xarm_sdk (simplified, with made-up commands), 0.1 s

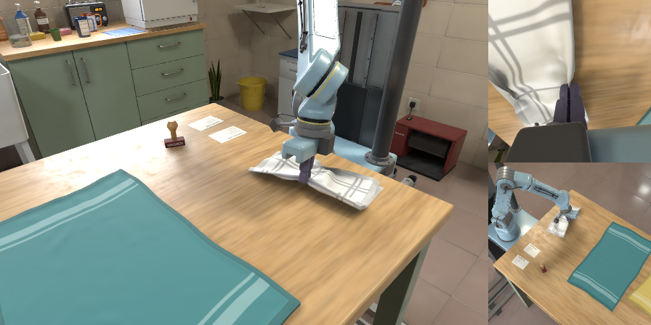R 417 252 30, 17 5 -98, 96 20 18, 2. Base. Camera 896 604 415, -57 -64 -52, -74 67 -2
arm.set_servo_cartesian([416.7, 251.8, 29.6, 169.7, -0.9, 101.8])
arm.set_gripper_position(18)
base.move(0.0, 0.0, 0.0)

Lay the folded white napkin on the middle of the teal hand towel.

arm.set_servo_cartesian([440.5, 246.0, 38.0, 161.5, -0.7, 98.4])
arm.set_gripper_position(0)
